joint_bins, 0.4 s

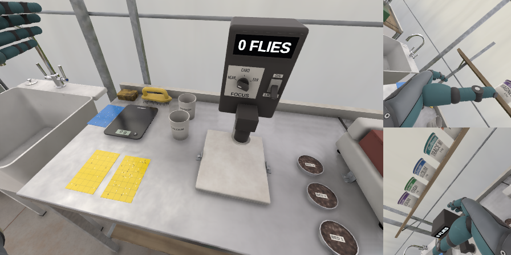R joints 75 61 -1 102 -88 83 -78, 418 -244 502, 35 94 -2, 92 -35 -19, 96, tips 15 -12 123, 21 106 124, 4 106 125, -13 107 122, -28 104 102. L joints 44 62 29 138 55 -96 120, 384 311 446, 88 -48 -1, -48 -88 1, 96, tips 103 2 85, 21 -99 125, 4 -125 121, -15 -125 114, -32 -113 95. Torso joints 700. Camera 135 18 487, 72 16 -68, 22 -98 0

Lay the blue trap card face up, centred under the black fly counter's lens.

128 128 128 128 128 128 128 255 128 128 128 128 128 128 128 128 128 128 128 128 128 128 128 102 125 133 95 125 155 48 242 134 123 117 128 128 128 128 128 128 128 128 128 128 128 128 128
